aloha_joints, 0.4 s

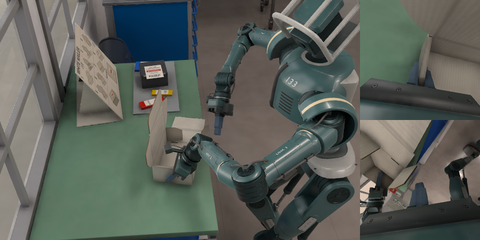R joints 45 67 -74 132 -109 38 -74, 330 -104 887, 19 69 -70, -67 -43 -60, 0. L joints 83 37 -106 107 45 -59 74, 525 112 877, 55 -12 -83, -22 -98 0, 9. Torso joints 402. Base. Camera 500 1213 2044, -1 -77 -64, -100 5 -3
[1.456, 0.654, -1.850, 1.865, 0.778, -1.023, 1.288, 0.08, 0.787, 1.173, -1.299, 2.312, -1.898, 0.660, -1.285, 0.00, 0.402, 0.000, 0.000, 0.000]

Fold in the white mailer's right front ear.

[1.440, 0.648, -1.855, 1.854, 0.743, -1.013, 1.310, 0.06, 0.871, 1.159, -1.337, 2.156, -1.682, 0.653, -1.560, 0.00, 0.400, 0.000, 0.000, 0.000]
